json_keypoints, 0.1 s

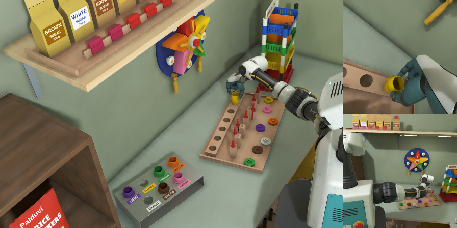R 460 -713 84, 0 0 -100, 96 -30 0, 22, tips 15 20 124, 15 71 126, 6 43 74, -10 40 66, -21 40 59. Base. Camera 119 746 1250, 33 -69 -65, -93 -35 -10
{"arm": {"points": [460.1, -712.6, 204.2, 440.0, -706.3, 84.2, 480.4, -718.8, 84.2], "thumb": [15.2, 19.9, 124.5], "index": [15.2, 71.2, 125.9], "middle": [6.4, 43.2, 73.7], "ring": [-9.9, 39.9, 65.7], "little": [-21.2, 39.6, 59.1]}, "base": [0.0, 0.0, 0.000]}

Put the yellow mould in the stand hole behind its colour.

{"arm": {"points": [460.2, -712.3, 204.4, 447.9, -708.5, 84.4, 472.7, -716.1, 84.4], "thumb": [15.2, 23.9, 124.5], "index": [15.2, 64.2, 125.9], "middle": [6.4, 43.2, 73.6], "ring": [-10.0, 39.9, 65.8], "little": [-20.9, 39.6, 59.1]}, "base": [0.0, 0.1, 0.000]}
